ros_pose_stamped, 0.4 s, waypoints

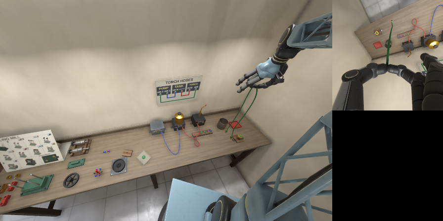R 710 -147 1445, 26 -6 -96, -8 99 -8, 0, tips 0 -12 159, 30 95 176, 0 8 161, -30 94 176. Base. Head 15 45. Camera 19 225 1814, 68 19 -71, 27 -96 0
pose: {position: {x: 0.7101, y: -0.1473, z: 1.4446}, orientation: {x: -0.045, y: 0.990, z: -0.036, w: 0.130}}
gripper: {position: 0.0000}
thumb: {thumb_x: 0.0000, thumb_y: -0.0123, thumb_z: 0.1590}
index: {index_x: 0.0303, index_y: 0.0949, index_z: 0.1758}
middle: {middle_x: 0.0000, middle_y: 0.0080, middle_z: 0.1615}
ring: {ring_x: -0.0303, ring_y: 0.0941, ring_z: 0.1760}
base: {forward: 0.0000, left: 0.0000, turn_left: 0.000}
head: {pan: 0.268, tilt: 0.784}

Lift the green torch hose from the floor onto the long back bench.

pose: {position: {x: 0.7101, y: -0.1473, z: 1.4449}, orientation: {x: -0.045, y: 0.990, z: -0.036, w: 0.130}}
thumb: {thumb_x: 0.0000, thumb_y: 0.0003, thumb_z: 0.1507}
index: {index_x: 0.0303, index_y: 0.0940, index_z: 0.1759}
middle: {middle_x: 0.0000, middle_y: -0.0128, middle_z: 0.1472}
ring: {ring_x: -0.0303, ring_y: 0.0942, ring_z: 0.1759}
